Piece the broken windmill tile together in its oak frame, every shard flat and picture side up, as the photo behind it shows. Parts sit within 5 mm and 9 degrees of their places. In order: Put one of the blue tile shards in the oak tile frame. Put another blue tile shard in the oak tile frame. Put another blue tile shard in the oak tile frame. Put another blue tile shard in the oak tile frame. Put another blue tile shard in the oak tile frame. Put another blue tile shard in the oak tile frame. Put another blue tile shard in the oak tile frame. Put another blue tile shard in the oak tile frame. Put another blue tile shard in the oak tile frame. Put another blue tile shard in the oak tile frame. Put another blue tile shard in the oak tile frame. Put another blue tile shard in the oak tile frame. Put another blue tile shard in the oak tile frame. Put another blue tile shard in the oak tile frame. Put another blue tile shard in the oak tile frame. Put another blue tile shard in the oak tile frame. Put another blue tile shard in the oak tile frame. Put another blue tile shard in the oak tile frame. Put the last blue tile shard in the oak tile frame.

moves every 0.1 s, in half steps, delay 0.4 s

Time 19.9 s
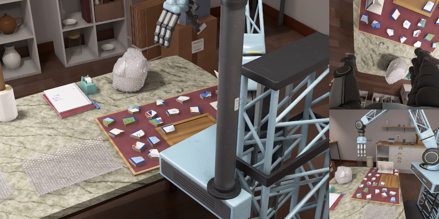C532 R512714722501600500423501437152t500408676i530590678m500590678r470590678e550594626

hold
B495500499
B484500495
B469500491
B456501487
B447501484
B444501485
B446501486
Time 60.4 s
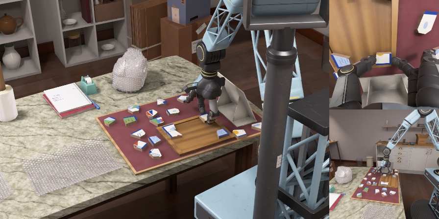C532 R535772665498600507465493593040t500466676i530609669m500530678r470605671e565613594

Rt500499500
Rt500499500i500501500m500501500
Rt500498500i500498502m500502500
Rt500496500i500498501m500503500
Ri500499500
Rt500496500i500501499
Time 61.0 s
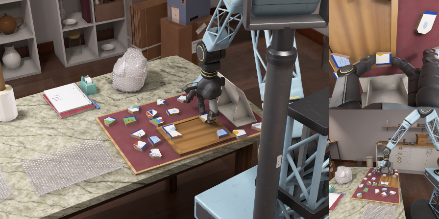C532 R535772665498600507465493593042t500465676i530609669m500531678r470605671e565613594

Ri500502499
hold
Ri500501500
Rt500498501i500499501
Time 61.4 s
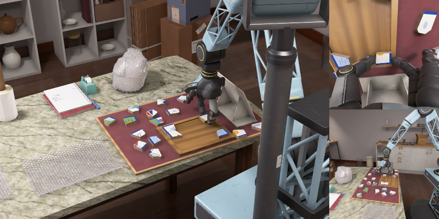C532 R535772666498600507465493593047t500463676i530608670m500533678r470605671e565613594

Ri500499500
hold
R500496500t500496501i500501499m500501500
R500490500t500496500i500498502
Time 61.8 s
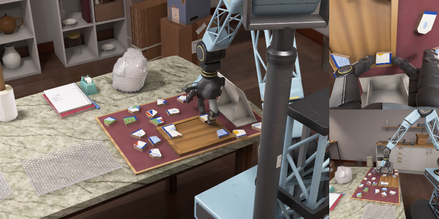C532 R535772666498600507465493593048t500462675i530610669m500534678r470605671e565613594

R500480500t500499500i500502499m500502500r500506497
R500470500t500502500i500510493m500502500r500512492
R495470506500502500500r500514490
R488478519500510500500i500509493r500513491
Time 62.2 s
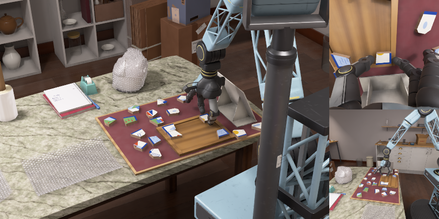C532 R535771666498600507465493593051t500459676i530609669m500534678r470605671e565612593

R480484538498518500500i500506495r500509493
R476482560498528500500
R476480580498536500500i500505496r500503497
R478482594498540500500i500505496
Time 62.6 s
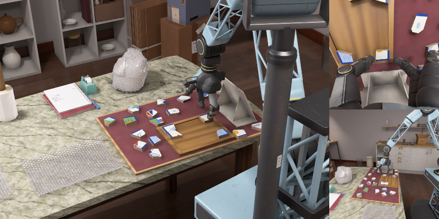C532 R534766667498600507468492594052t500461676i530617663m500536678r470618662e565611590

R490486603498542500500
R501490605498544500500
R516496602500544500500i500502498
R530502600500542500500
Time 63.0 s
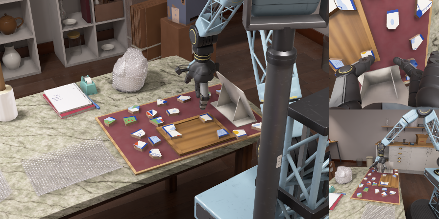C532 R530761684500600506493494600051t500461676i530622659m500536678r470624658e559616598

R549508591500542502500
R566516579500544502500i500503497
R574520560500542502500
R576520542500536500500e527526531
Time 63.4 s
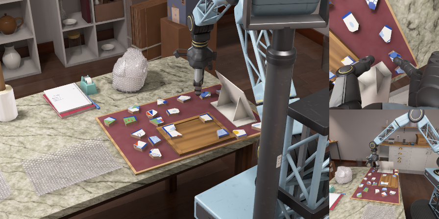C532 R533760706502600504526496597051t500461676i530623659m500536678r470624657e555627610

R564518525500528500500e524516521
R547512513502520500500
R526508505502510500500
R510502499500504500500
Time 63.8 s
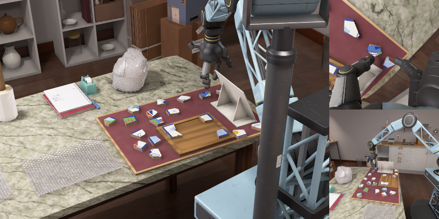C532 R548764720502600502554498584051t500461676i530623659m500536678r470624657e559635620

hold
hold
R500500500
hold
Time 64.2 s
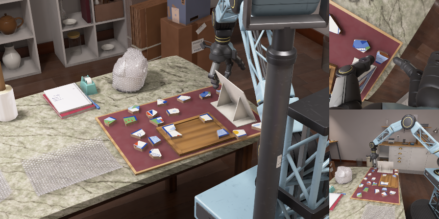C532 R555766721501600502562498578051t500461676i530623659m500536678r470624657e561636622

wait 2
R505514492
R509530489
R507534491500502500500
R502530496
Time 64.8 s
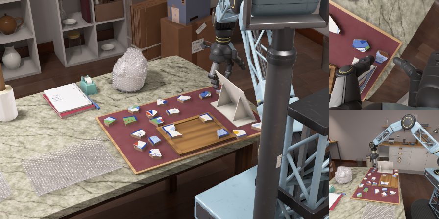C532 R555766721502600502562498578051t500461676i530623659m500536678r470624657e561637622

R500524498
R502514500
R500506500
R500504500
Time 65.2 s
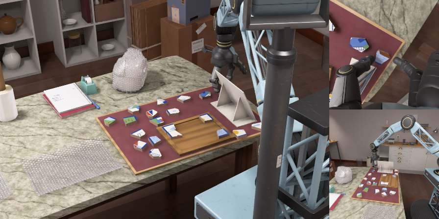C532 R556772720502600502563498578051t500461676i530622659m500536678r470624657e561638623

hold
hold
Rt500500499
hold
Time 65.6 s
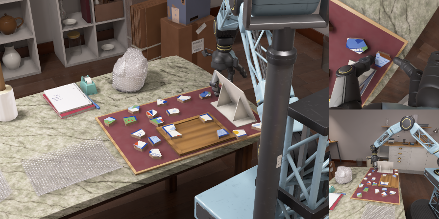C532 R556774720501600501563498578051t500462676i530622659m500536678r470624657e561639624

R500502500
R500500500
hold
hold
Rt500500501
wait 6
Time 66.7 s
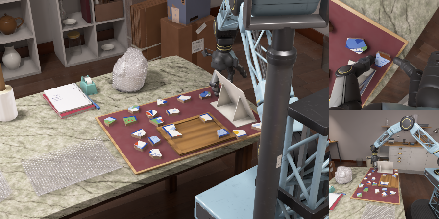C532 R556774720502600502563498578051t500462676i530622659m500536678r470624657e561639624

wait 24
Rt500500499
hold
hold
hold
hold
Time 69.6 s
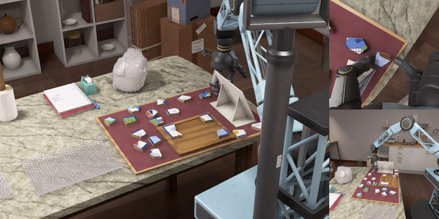C532 R556774720502600502563498578051t500461675i530622659m500536678r470624657e561639624

Rt500500501
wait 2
Rt500501500i500502498m500498500
Rt500505500m500495500
hold
Rm500495500
Rt500505500m500495500
Rt500502499m500497499r500500501
Rt500504499i500499500m500494498r500497503
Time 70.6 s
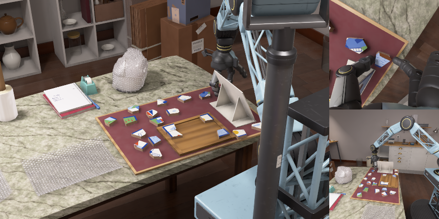C532 R556774719502600502563498578046t500464676i530622660m500532678r470624657e561639624

Ri500497503r500493506
R500498500t500505499i500496503m500494498r500493506
R500492500i500497502m500494499r500492506
R500484500i500497502r500492506
R500470500i500495504r500492506
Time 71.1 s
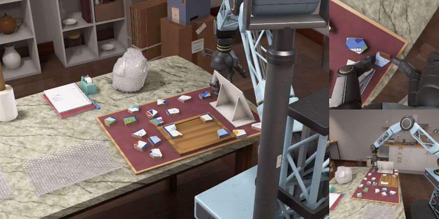C532 R556774720502600502563498578043t500465676i530618663m500530678r470622659e561639624

R496464500i500494504r500492505
R484476500
R466494501i500499500r500496502
R442502498502500498500i500498501r500498501
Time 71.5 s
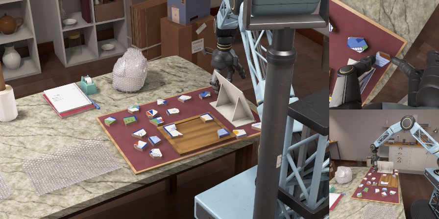C532 R556771720502600502563497578043t500465676i530615665m500531678r470613666e561637622

R425500490i500497502
R414500473502498498500
R412500457502498498500
R418500437504500496500
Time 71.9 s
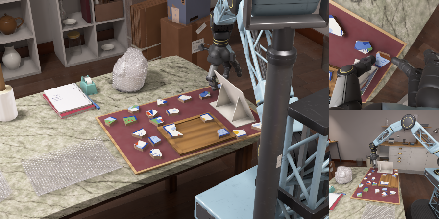C532 R549768720502600503563497578043t500465676i530610668m500531678r470607670e558637621

R429498426
R442498416502498498500
R453498411
R463498404502500498500
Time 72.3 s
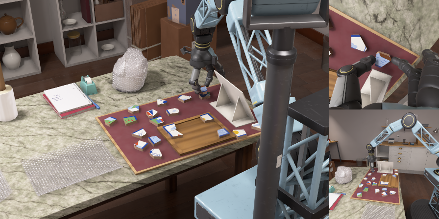C532 R531768711504600505563494578043t500465676i530607671m500531678r470606670e547633614

R474498403502500498500
R484498400500498498500
R494498399500498496500
R504498398
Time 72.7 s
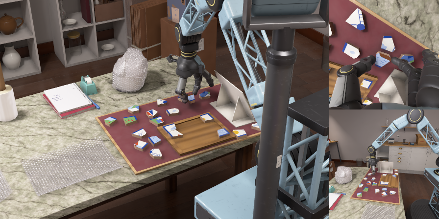C532 R520768692505600507562491578043t500465676i530607671m500531678r470606670e541625602

R514498399502500498500
R526498402502500498500
R536498405500500496500
R549498411500500496500e532468447
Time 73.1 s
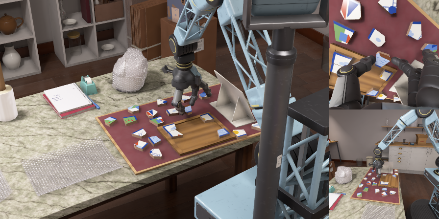C532 R518768670507599509561489578043t500465676i530607671m500531678r470606670e540616588

R558498419
R563498436500500498500
R557498452500498498500
R545498470500498498500
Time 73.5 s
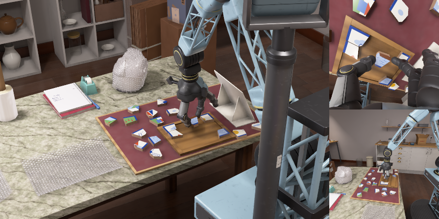C532 R525767649508599511561486578042t500465676i530606671m500531678r470606670e545608574

R532498483500500498500
hold
hold
R500500500
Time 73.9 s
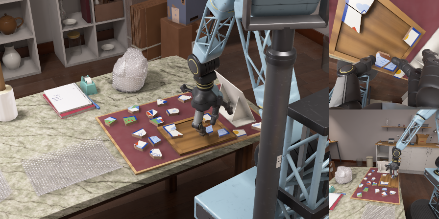C532 R537767638509599513560485579042t500465676i530606671m500531678r470606670e552603567

hold
hold
hold
hold
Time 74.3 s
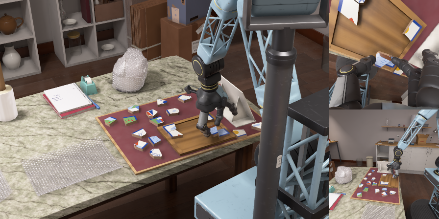C532 R539767637509599512560484579042t500465676i530606671m500531678r470606670e552603566

R502500502
R503502506
R503506506
R504508504
R502512502
R500514502
R500512500
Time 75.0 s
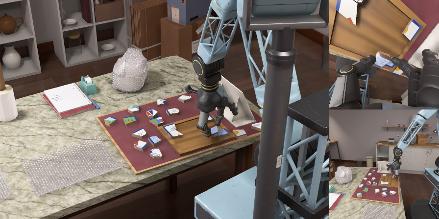C532 R539768638510599512560485579042t500465676i530606671m500531678r470606670e552603567

R500508498
R502506498
R504504498
hold
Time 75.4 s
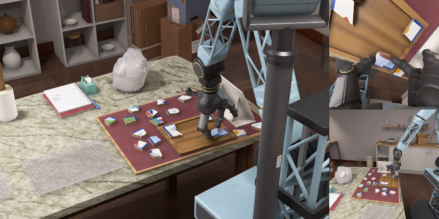C532 R540770638510599512560484579042t500465676i530606671m500531678r470606670e550604569

hold
hold
Rt500502500m500497500
Rt500501500m500499500
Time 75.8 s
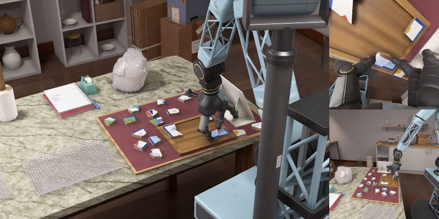C532 R540771638510599512560484579042t500465676i530606671m500531678r470606670e550605570

Rt500499500m500501500
hold
Rt500499500m500501500
Rt500498500m500502500
Rm500503500
Rt500499500m500504500
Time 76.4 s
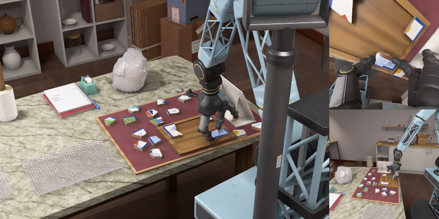C532 R540771638510599512560484579044t500464676i530606671m500531678r470606670e550605570

Rm500502500
Ri500504497m500502500r500504497
Ri500511492r500511493
Ri500514490r500514490
Ri500513491r500513491
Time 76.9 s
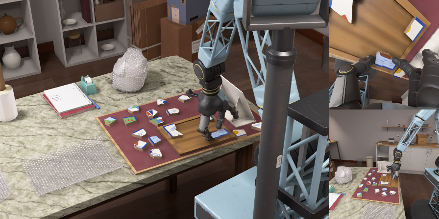C532 R540771638510599512560484579049t500463676i530606671m500535678r470606670e550605570

Ri500508493r500509493
Ri500504496
R500496500t500503500i500502498m500497500r500502498
R500490500t500503499i500503497m500495499r500499500
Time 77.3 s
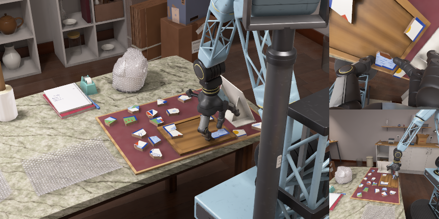C532 R540771638510599512560484579050t500463676i530620661m500535678r470619661e550605570

R500482500t500501500i500505495m500499500r500501499
R500474500t500501500m500499500
R492474503500502500500t500504499i500503498m500495499r500497502
R475484512500506500500t500501500i500505495m500499500r500501500
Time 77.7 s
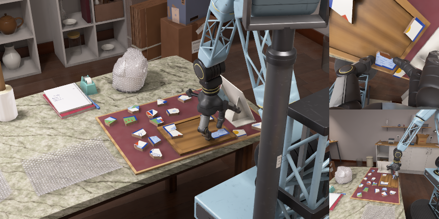C532 R540770638510599512560484579046t500464676i530620661m500534678r470623658e551604569

R451492525498512502500i500505496
R428494537496516504500m500502501
R409496545493522505500i500502498
R396498552493526505500
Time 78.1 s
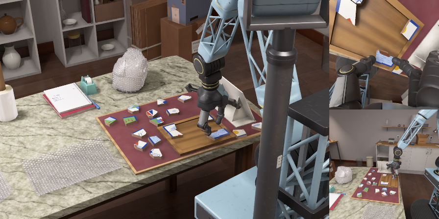C532 R538765639510599512562484577041t500466675i530621660m500530677r470622659e552603566

R390500555495528508500
R388502555495528508500
R394502554495526508500
R407506549497522508500
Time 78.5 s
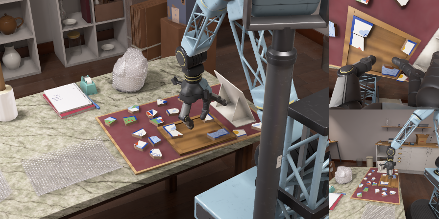C532 R519764648508599507574489567043t500466676i530624657m500532678r470625657e542608573

R428506537497518508500
R449506525499512506500
R472504515500506504500
R489500507
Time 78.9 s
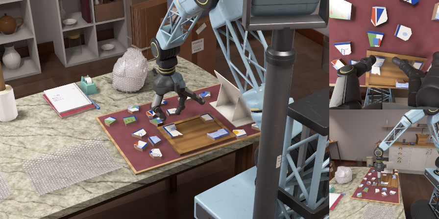C532 R497765660505600502586495551043t500466676i530625657m500532678r470625657e530617582

hold
R502500498502500500500
R500500498
hold
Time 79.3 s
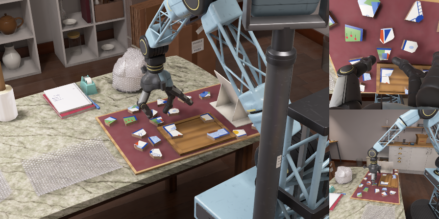C532 R489766664503600501589497546043t500466676i530625657m500532678r470625657e526621585

hold
hold
R500514500
R500528502
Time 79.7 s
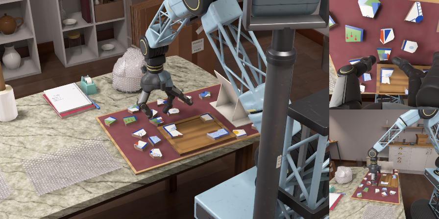C532 R489766664502600502589497546043t500466676i530625657m500532678r470625657e526621585

R500534502
R500530500
R500522500
R500516500
hold
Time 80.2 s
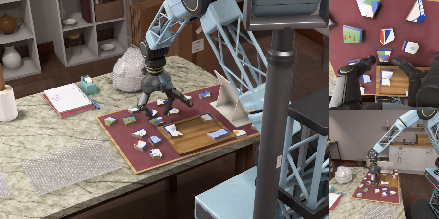C532 R489770664503600501589497546043t500466676i530625657m500532678r470625657e525623587

hold
hold
hold
hold
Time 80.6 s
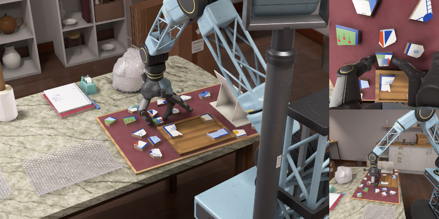C532 R489774664502600501589497546043t500466675i530625657m500532678r470625657e524624589

Rt500499501
Rt500500501m500498500
Rt500504501m500495500
Rt500505500m500495500
Rt500506500m500495500
Rt500506500m500495500
Rt500502499m500498499
Rt500504499i500496504m500493498r500495504
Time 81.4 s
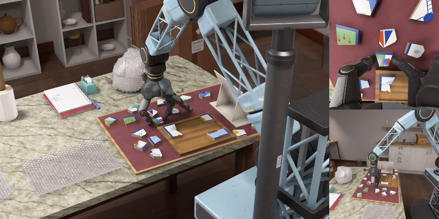C532 R489774664502600501589498546038t500467676i530625657m500529678r470625657e524624589

Rt500504498i500493506r500493506
Rt500505498i500493506r500493506
R502496500i500492506r500492506
R500488500t500505499i500492506r500492506
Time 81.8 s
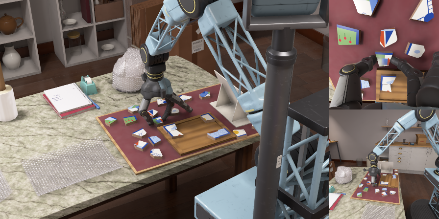C532 R489774664502600501589498546036t500469676i530624657m500527678r470624657e524624589

R500474500t500504500i500492506m500495499r500492506
R500464498500498500500i500494504r500494504e517482490
R507470489500486498500r500497502e521480488
R514482479502470496500t500504499i500499500
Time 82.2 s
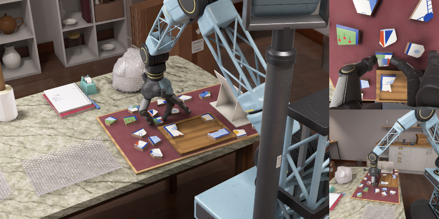C532 R489773664502600501589497546034t500469676i530615665m500527678r470615665e524624588

R524492462505450494500
R533492447505432494500
R541492434507416495500
R545494428509408495500
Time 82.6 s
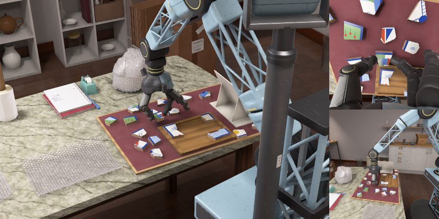C532 R490767662503600503583496556035t500469676i530609669m500527678r470609669e528620585

R548496424511404495500m500493498
R548498426510404497500t500504499i500498501r500499501
R543500432510414499500i500497502r500498501
R538502442508426501500r500497502
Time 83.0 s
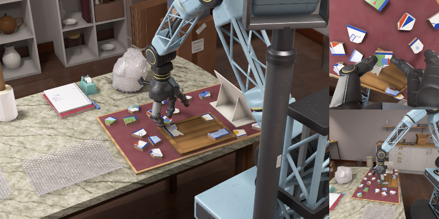C532 R498766648504599510536489593035t500469676i530610668m500527678r470609669e538611577

R529504457504444502500i500498502
R521504474502462502500
R509502489500482500500
R502500496
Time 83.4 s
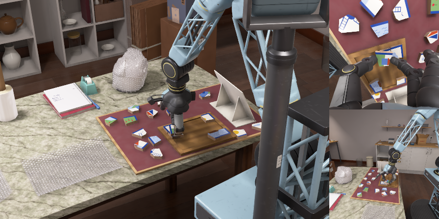C532 R507766634495598518472481594034t500469676i530607669m500527678r470608670e551604568

R500500500500500500500i500499500m500494498r500499500
Rt500503499i500501499r500501499
Ri500503498r500502498
Rr500504498
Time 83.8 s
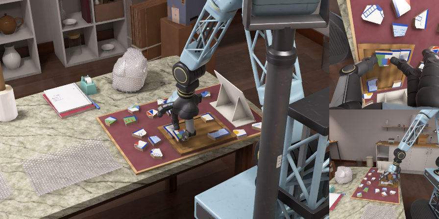C532 R510767630491598518455480587034t500469676i530606671m500527678r470607671e556602567

Rt500504499i500503498m500495499
hold
hold
R500504500498500500500
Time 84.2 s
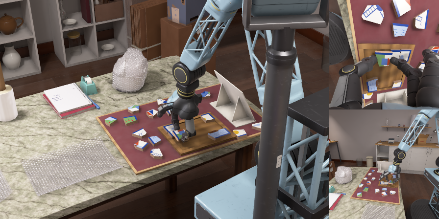C532 R510767630491598518455480587035t500469676i530608669m500527678r470608669e556602567

R502510502496502498500
R502516502
R500518500
R502514498
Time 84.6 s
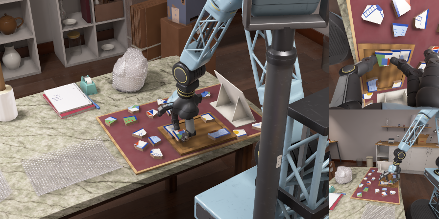C532 R510767630491598517455480587035t500469676i530610668m500527678r470610669e556603568

R500510500
R498504502
R494502503
hold
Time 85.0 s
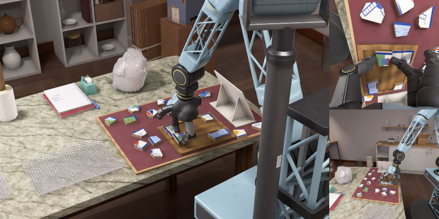C532 R510771630492598516456482588035t500469676i530610668m500527678r470610669e554604571

hold
hold
Rt500502499m500497499
Rt500499500m500499500
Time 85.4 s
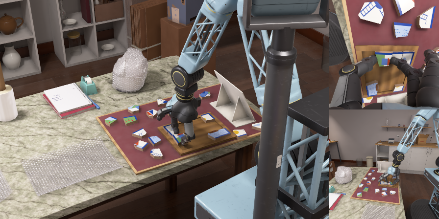C532 R509771630492598516456482588035t500469676i530610668m500527678r470610669e553605572

Rm500501500
Rt500499500m500501500
Rt500499500m500502500
Rt500498500i500501499m500502500r500501499
Ri500502499m500504500r500502499
Ri500508495m500503500r500508494
Ri500509494r500509493
